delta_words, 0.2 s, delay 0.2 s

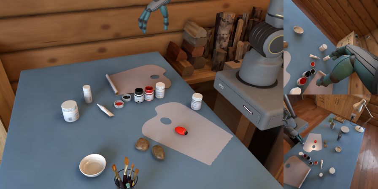R 46 268 786, 1 100 -1, -96 0 -28, 68, tips 13 -1 105, 18 79 106, 3 80 105. Camera 1346, 0 57 82, 100 0 0

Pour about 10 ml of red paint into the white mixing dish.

R right 4 down 28 away 11 tipnear 5 cw 15 close 7t500504500i500497500m500496500
